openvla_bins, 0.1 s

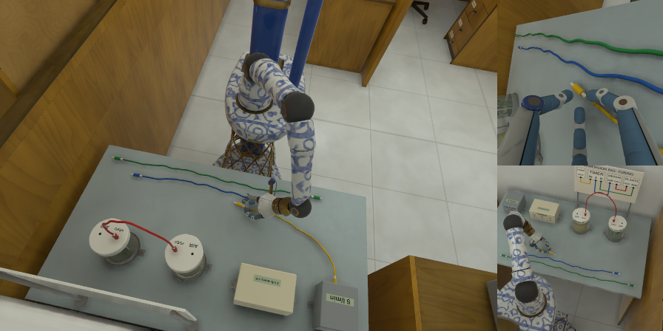R -2 155 1154, -69 7 72, 57 67 48, 25, tips 0 -21 146, 17 9 146, -18 9 147. Base. Camera 1102, 7 -52 -85

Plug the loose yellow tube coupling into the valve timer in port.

129 128 127 128 128 128 45 128 128 128 128 128 128 128 128 128 128 128 128
